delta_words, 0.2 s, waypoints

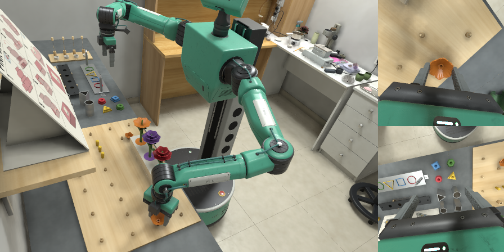R -302 654 1288, 0 100 0, 49 0 -87, 110. L 25 870 571, 1 100 0, 87 -1 -50, 52. Base. Camera 922, 9 62 78, 99 -15 0

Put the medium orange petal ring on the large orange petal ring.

R right 0 L up 5 near 1 close 1 B500500500
